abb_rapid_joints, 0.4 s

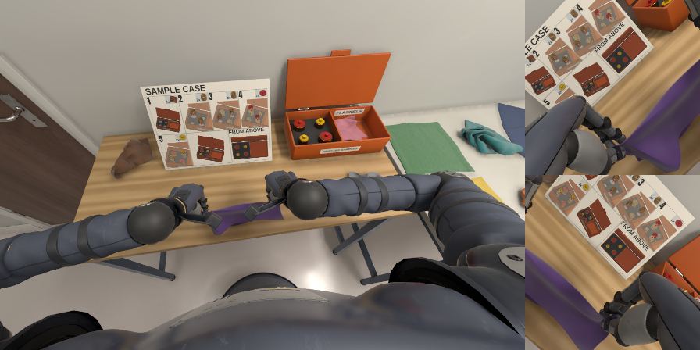R joints 44 39 -80 138 14 -93 76, 365 -77 990, 0 0 -100, 98 19 0, 0, tips 16 40 124, 25 50 126, 6 47 124, -10 43 56, -22 42 50. L joints 40 52 -78 140 14 -83 73, 365 131 980, 0 0 -100, -98 19 0, 0, tips 17 -35 124, 25 -49 125, 6 -46 125, -10 -43 56, -22 -42 51. Torso joints 829. Base. Head -8 58. Camera 119 -9 1526, 52 -7 -85, -14 -99 0
T_ROB_R: MoveAbsJ [44.1,39.3,-80.4,138.0,14.4,-93.4,76.3], vmax, fine, tool0;
T_ROB_R: g_MoveTo 0.0;
T_ROB_R: Set_thumb [16.5,39.9,124.4];
T_ROB_R: Set_index [24.8,50.0,125.7];
T_ROB_R: Set_middle [5.7,47.3,124.0];
T_ROB_R: Set_ring [-9.7,43.4,55.6];
T_ROB_R: Set_little [-21.7,41.6,50.5];
T_ROB_L: MoveAbsJ [40.1,51.9,-77.8,140.4,13.9,-83.0,73.4], vmax, fine, tool0;
T_ROB_L: g_MoveTo 0.0;
T_ROB_L: Set_thumb [16.6,-34.6,124.2];
T_ROB_L: Set_index [25.1,-48.6,125.2];
T_ROB_L: Set_middle [6.1,-46.3,125.0];
T_ROB_L: Set_ring [-9.8,-42.9,55.8];
T_ROB_L: Set_little [-21.7,-42.2,51.1];
Set_torso [828.9];
Set_base [0.0,0.0,0.0];
Set_head [-7.9,58.0];

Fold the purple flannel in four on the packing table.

T_ROB_R: MoveAbsJ [42.8,38.9,-80.3,131.6,14.5,-88.0,75.5], vmax, fine, tool0;
T_ROB_R: Set_thumb [21.7,81.4,99.7];
T_ROB_R: Set_index [16.1,26.7,113.2];
T_ROB_R: Set_middle [4.1,29.3,111.5];
T_ROB_R: Set_ring [-9.8,43.6,55.4];
T_ROB_R: Set_little [-21.1,41.6,51.2];
T_ROB_L: MoveAbsJ [39.0,51.1,-78.0,133.5,14.2,-77.6,72.3], vmax, fine, tool0;
T_ROB_L: Set_thumb [20.6,-76.8,101.1];
T_ROB_L: Set_index [16.5,-28.2,114.0];
T_ROB_L: Set_middle [3.3,-27.5,111.7];
T_ROB_L: Set_ring [-10.1,-42.4,55.9];
T_ROB_L: Set_little [-21.2,-41.7,51.2];
